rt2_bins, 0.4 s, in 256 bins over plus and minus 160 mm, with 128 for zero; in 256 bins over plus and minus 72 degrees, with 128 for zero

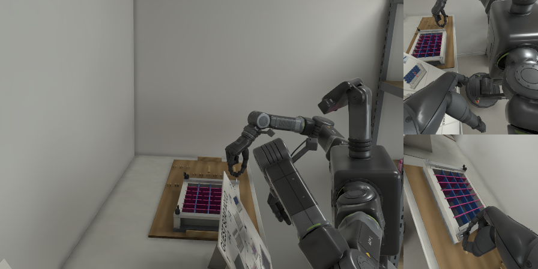R 444 -283 112, 0 -1 -100, 70 71 0, 21, tips 15 22 124, 16 71 125, 6 45 65, -10 42 58, -22 41 53. L 177 262 201, -58 5 -82, -35 89 30, 96, tips 15 12 123, 21 -106 124, 4 -106 125, -13 -107 122, -28 -104 102. Base. Camera 201 1240 659, 24 -94 -25, -97 -26 4

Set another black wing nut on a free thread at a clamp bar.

0 129 128 127 128 128 128 240 128 128 128 128 128 128 128 127 129 128 127 129 128 128 128 128 128 128 128 128 128 0 128 128 128 128 128 128 128 128 128 128 128 128 128 128 128 128 128 128
